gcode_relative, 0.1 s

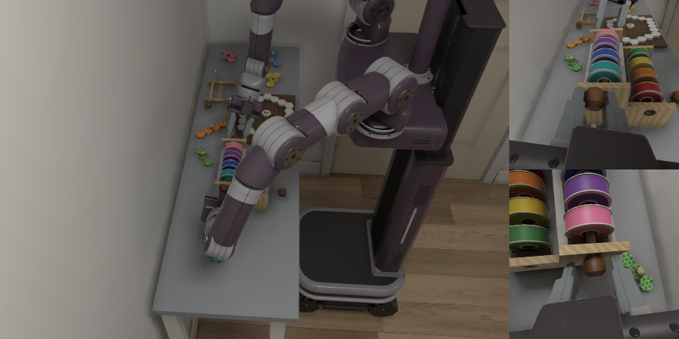R 437 54 100, 26 59 -77, 94 2 34, 40. L 449 295 133, 9 -94 -34, -97 0 -25, 24. Base. Camera 310 1069 1106, 5 -66 -75, -100 -7 0

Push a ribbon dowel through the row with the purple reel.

T1 G91 G1 X-1.1 Y-4.1 Z4.1 A0.4 B0.1 C-0.6 S39.7
T2 G91 G1 X-4.9 Y-0.5 Z-3.1 A0.0 B0.0 C0.0 S0.4
